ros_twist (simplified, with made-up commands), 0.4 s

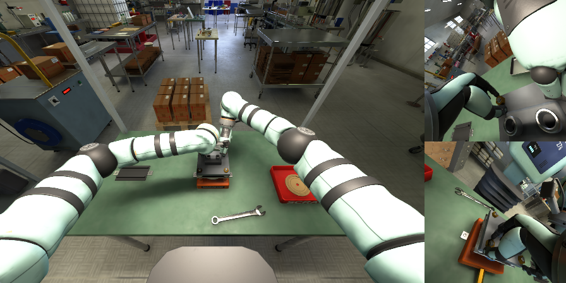R 505 -55 121, 0 -1 -100, -95 30 0, 12, tips 13 22 104, 13 56 105, 5 36 62. L 506 51 120, 0 0 -100, -91 -41 0, 12, tips 13 -22 104, 13 -57 105, 6 -36 62. Base. Head 0 42. Camera 119 0 597, 69 0 -73, 0 -100 0

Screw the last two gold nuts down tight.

right_twist: {linear: {x: 0.000, y: 0.001, z: -0.002}, angular: {x: 0.00, y: 0.00, z: 0.00}}
right_gripper: {position: 0.008}
right_thumb: {thumb_x: -0.002, thumb_y: 0.010, thumb_z: 0.000}
right_index: {index_x: 0.000, index_y: -0.009, index_z: 0.001}
right_middle: {middle_x: 0.000, middle_y: 0.000, middle_z: 0.000}
left_twist: {linear: {x: 0.000, y: 0.000, z: 0.000}, angular: {x: 0.00, y: 0.00, z: 0.00}}
left_gripper: {position: 0.006}
left_thumb: {thumb_x: -0.001, thumb_y: -0.016, thumb_z: 0.002}
left_index: {index_x: 0.000, index_y: 0.011, index_z: 0.000}
left_middle: {middle_x: 0.000, middle_y: 0.000, middle_z: 0.000}
cmd_vel: {linear: {x: 0.000, y: 0.000}, angular: {z: 0.000}}
head: {pan: 0.00, tilt: 0.00}
